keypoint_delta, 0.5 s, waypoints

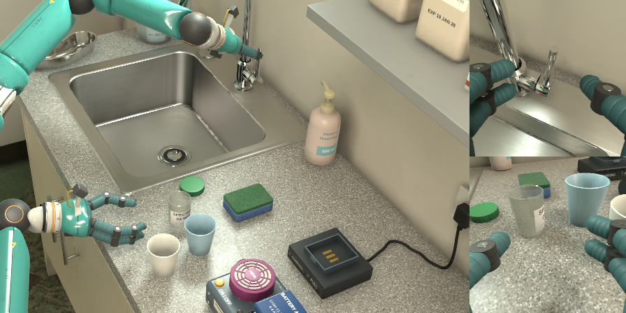R -149 1042 1069, 94 21 28, 29 -1 -96, 65, tips 0 -42 145, 12 41 147, -12 41 147. L 78 934 1559, 52 57 64, 78 0 -63, 56, tips 0 37 145, 12 -36 146, -12 -36 146. Camera 2015, 3 63 77, 100 -5 0

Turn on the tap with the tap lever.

R500500500499500504501500495t500500500i500501500m500501500 L536533535487501511514501490t500491500i500509500m500509500
